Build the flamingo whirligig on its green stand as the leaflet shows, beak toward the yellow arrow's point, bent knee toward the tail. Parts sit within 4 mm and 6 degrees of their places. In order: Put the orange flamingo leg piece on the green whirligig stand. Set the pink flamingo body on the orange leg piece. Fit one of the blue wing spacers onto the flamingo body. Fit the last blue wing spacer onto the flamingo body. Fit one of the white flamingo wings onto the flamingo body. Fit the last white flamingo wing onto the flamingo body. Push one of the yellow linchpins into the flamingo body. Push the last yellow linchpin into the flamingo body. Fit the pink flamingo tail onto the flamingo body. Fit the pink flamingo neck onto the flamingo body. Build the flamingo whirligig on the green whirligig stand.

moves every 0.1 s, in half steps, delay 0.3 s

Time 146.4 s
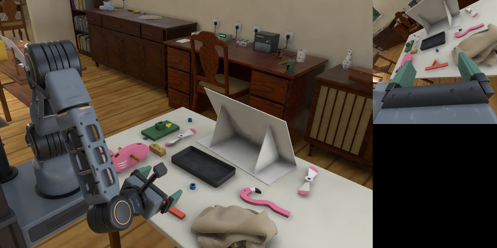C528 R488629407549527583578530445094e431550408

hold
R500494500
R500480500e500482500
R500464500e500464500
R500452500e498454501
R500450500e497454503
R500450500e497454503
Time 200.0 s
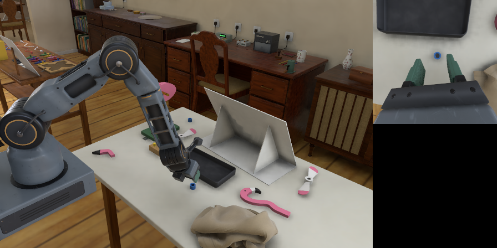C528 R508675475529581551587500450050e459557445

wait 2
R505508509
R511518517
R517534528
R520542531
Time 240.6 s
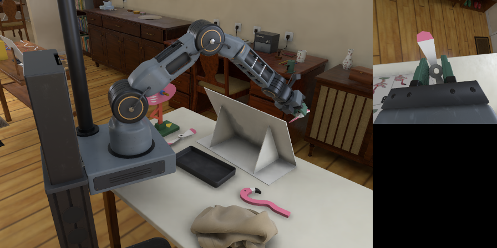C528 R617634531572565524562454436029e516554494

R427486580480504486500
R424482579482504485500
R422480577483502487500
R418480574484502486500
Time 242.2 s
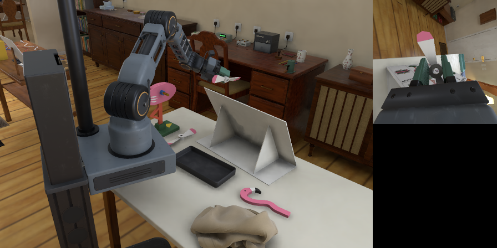C528 R548621592592538494534413464029e478552531

R394496536488496490500
R393498533488496490500
R391502529488496490500
R391508522488496490500
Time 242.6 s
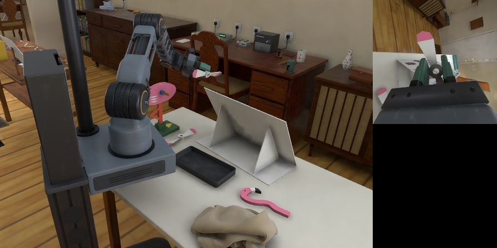C528 R526619602595531494528408472029e467556536

R390512519489496487500
R390516512489494487500
R390522508489494487500
R393526503488494485500
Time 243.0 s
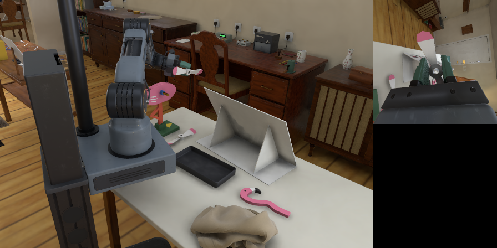C528 R504619608597523494522404482029e456561540

R395532498489494483500
R397536493489494483500
R412536487492494484500
R431532487493496488500
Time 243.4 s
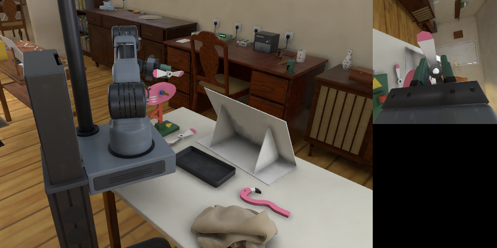C528 R480623610599513497513401491029e444569543

R458522490497496491500
R479514495
R493506498
hold
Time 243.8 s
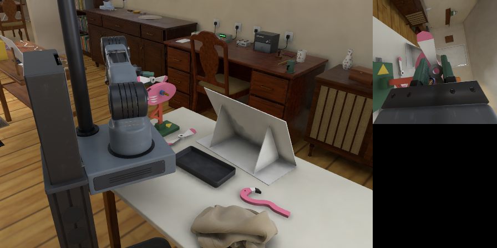C528 R462631608600502501502400497029e433579544

hold
hold
hold
R499502498
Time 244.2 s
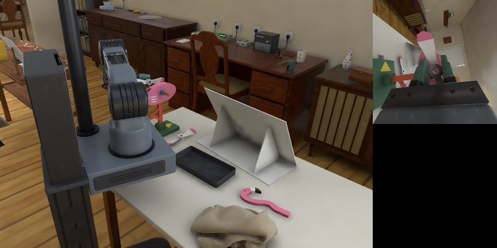C528 R459633608600500502500400498029e431581544

R498504494
R497508492497502499500
R497508492
R495508493
R495506491
R495508491
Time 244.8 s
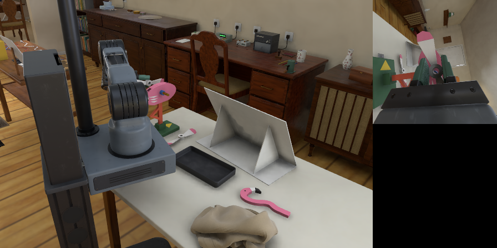C528 R458634607600499501499400499029e431581544

R497508492498502501500
R497508492
R500506494
R504504492
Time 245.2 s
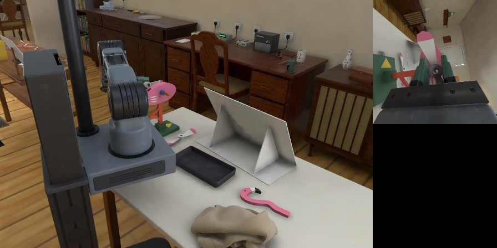C528 R457635605600499501499400499029e430582544

R507500491
R509500490502500499500
R509500490
R510500492
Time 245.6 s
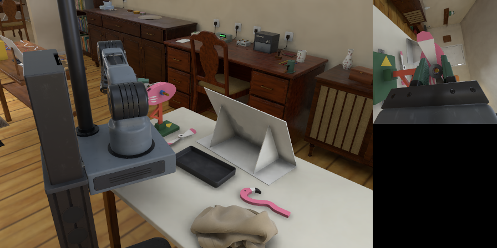C528 R457637604600499500499400500029e430582544

R508498493501500497500
R507498491503500497500
R507498491504500494500
R509498490506500494500
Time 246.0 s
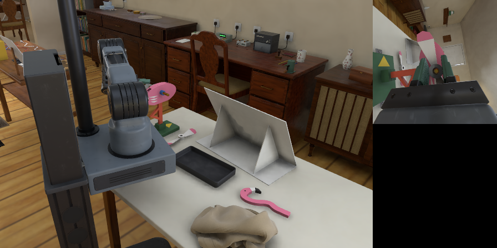C528 R459636602600499500499400499029e431580544

R509500490506500494500
R508498493508500493500
R508498493508500493500
R507498491508500493500
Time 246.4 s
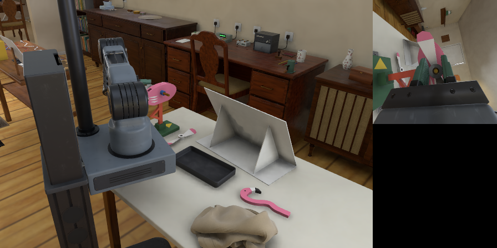C528 R461636600600495500495400495029e431579544

R509498490506500494500
R509498490504500494500
R510500492504500494500
R507500491505500496500
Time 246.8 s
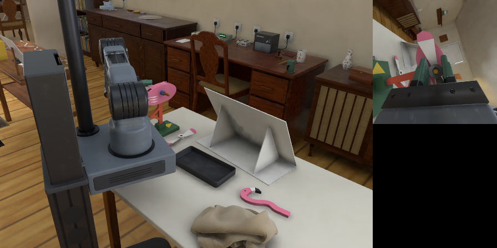C528 R462636598599490499490401490029e432580544

R507500491503500497500
R507498491503500497500
R509500490505500496500
R506500494505500496500
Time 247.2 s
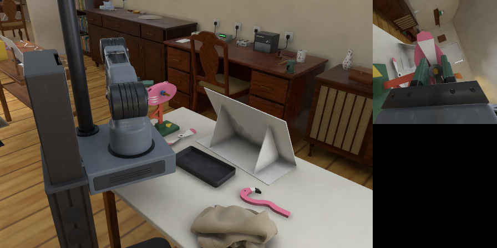C528 R464636597599486499486402487029e433579544

R503500497501500497500
hold
hold
hold
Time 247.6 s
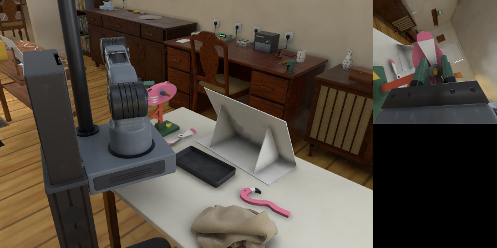C528 R466636595599483499484403484029e433579544

R501504502
hold
R499502503501500502518
hold
hold
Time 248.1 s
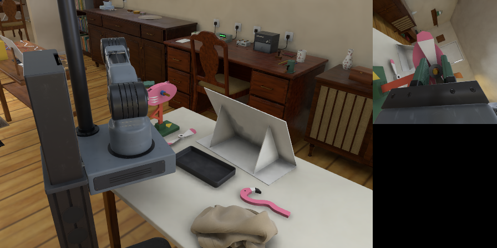C528 R466636595599483499483403484029e433579544

hold
R500500500
hold
hold
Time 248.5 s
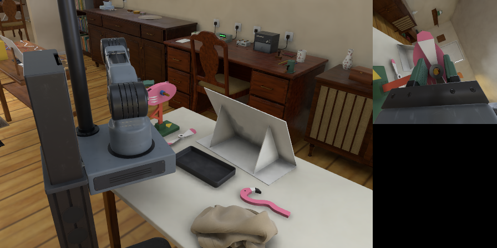C528 R466636595599484499484403484043e433580544

hold
R484502504
R464502507
R441498507503498501500
